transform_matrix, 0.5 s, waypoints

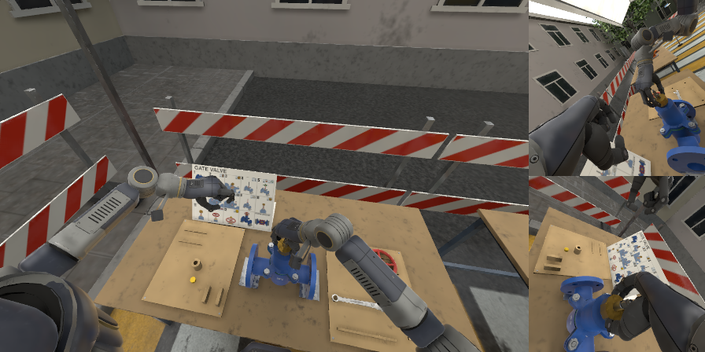R 427 0 1015, 0 0 -100, 56 83 0, 41, tips 14 19 124, 24 73 125, 6 75 125, -10 42 57, -22 42 52. L 478 202 1122, 17 -42 -89, -33 83 -45, 13, tips 18 -27 107, 17 -67 107, 6 -43 74, -10 -40 66, -22 -39 59. Base. Camera 113 15 1639, 70 12 -70, 17 -99 0
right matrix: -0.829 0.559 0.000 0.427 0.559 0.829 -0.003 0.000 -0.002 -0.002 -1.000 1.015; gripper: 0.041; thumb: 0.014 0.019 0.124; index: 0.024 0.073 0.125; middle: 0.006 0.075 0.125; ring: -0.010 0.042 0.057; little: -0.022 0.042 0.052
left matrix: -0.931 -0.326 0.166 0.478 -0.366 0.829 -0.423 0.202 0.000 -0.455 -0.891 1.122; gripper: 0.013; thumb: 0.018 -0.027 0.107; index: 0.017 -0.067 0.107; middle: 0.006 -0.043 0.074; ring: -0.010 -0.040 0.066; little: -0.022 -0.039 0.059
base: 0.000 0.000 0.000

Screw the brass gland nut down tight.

right matrix: -0.739 0.674 -0.002 0.427 0.674 0.739 -0.004 0.000 -0.001 -0.004 -1.000 1.015; gripper: 0.026; thumb: 0.018 0.054 0.113; index: 0.022 0.055 0.121; middle: 0.006 0.056 0.119; ring: -0.011 0.042 0.056; little: -0.022 0.042 0.051
left matrix: -0.930 -0.327 0.166 0.479 -0.366 0.829 -0.422 0.202 0.000 -0.453 -0.891 1.122; ring: -0.010 -0.040 0.065
